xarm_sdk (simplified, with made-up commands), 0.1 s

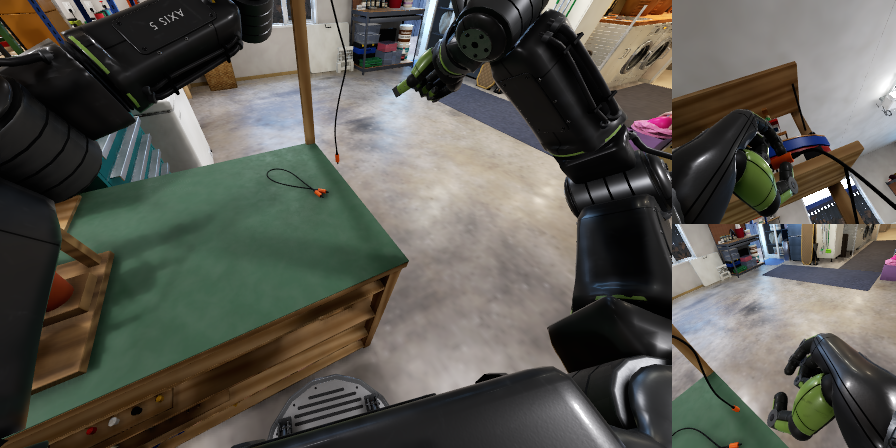R 562 -255 334, 57 41 -71, 58 -82 0, 13, tips 17 27 106, 17 67 108, 6 43 74, -10 40 66, -22 39 59. L 717 -53 560, 97 -24 -5, -5 1 -100, 2, tips 19 -34 106, 19 -57 108, 6 -45 63, -10 -43 56, -22 -42 51. Base. Camera 101 -18 490, 65 -14 -74, -21 -98 0
right.set_servo_cartesian([562.4, -254.8, 333.8, -180.0, -44.8, 35.2])
right.set_gripper_position(116)
right.move_thumb(17.3, 27.0, 106.1)
right.move_index(17.4, 66.9, 107.7)
right.move_middle(6.3, 43.4, 74.4)
right.move_ring(-9.6, 40.1, 65.7)
right.move_little(-21.7, 39.4, 59.1)
left.set_servo_cartesian([716.6, -53.2, 559.7, -93.0, -0.2, -104.1])
left.set_gripper_position(13)
left.move_thumb(18.6, -34.4, 106.0)
left.move_index(18.6, -56.6, 107.6)
left.move_middle(6.3, -45.1, 62.5)
left.move_ring(-9.8, -42.6, 55.6)
left.move_little(-22.1, -41.8, 50.8)
base.move(0.0, 0.0, 0.0)

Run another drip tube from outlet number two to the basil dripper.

right.set_servo_cartesian([562.6, -254.7, 333.7, -179.9, -44.8, 35.2])
right.set_gripper_position(117)
right.move_thumb(17.4, 26.8, 106.2)
right.move_index(17.4, 66.0, 107.6)
right.move_middle(6.3, 43.4, 74.7)
right.move_ring(-9.7, 40.1, 65.4)
right.move_little(-21.4, 39.5, 58.7)
left.set_servo_cartesian([716.6, -53.1, 559.8, -93.0, -0.2, -104.1])
left.set_gripper_position(0)
left.move_thumb(18.8, -40.5, 103.9)
left.move_index(20.5, -49.7, 103.6)
left.move_middle(6.3, -45.2, 62.4)
left.move_ring(-9.9, -42.8, 55.3)
left.move_little(-21.8, -41.9, 50.9)
base.move(-0.1, 0.2, 0.0)
